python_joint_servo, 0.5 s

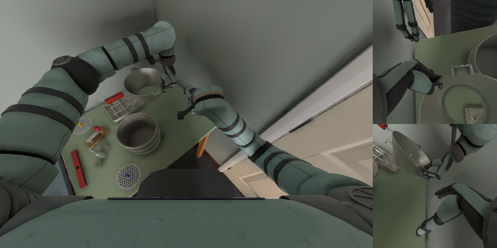R joints 36 12 -38 125 45 -123 81, 429 -13 234, 19 6 -98, 95 26 20, 81, tips 13 -10 103, 18 89 104, 3 90 105. L joints 83 28 -68 63 124 -114 -13, 533 105 223, 3 60 -80, 19 78 59, 0, tips 13 -34 104, 20 -41 105, 5 -42 105. Torso joints 309. Base. Camera 96 -1 641, 49 0 -87, 0 -100 0
right.servo_j([0.624, 0.218, -0.664, 2.178, 0.787, -2.149, 1.421])
right.gripper.move(0.081)
right.move_thumb(0.013, -0.010, 0.103)
right.move_index(0.018, 0.089, 0.104)
right.move_middle(0.003, 0.090, 0.105)
left.servo_j([1.450, 0.496, -1.193, 1.095, 2.162, -1.984, -0.219])
left.gripper.move(0.000)
left.move_thumb(0.013, -0.034, 0.104)
left.move_index(0.020, -0.041, 0.105)
left.move_middle(0.005, -0.042, 0.105)
torso.move(0.309)
base.move(0.000, 0.000, 0.000)

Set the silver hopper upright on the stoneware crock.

left.servo_j([1.409, 0.779, -1.265, 1.661, 2.199, -1.870, 0.285])
left.move_thumb(0.023, -0.079, 0.064)
left.move_index(0.009, -0.014, 0.086)
left.move_middle(0.002, -0.018, 0.086)
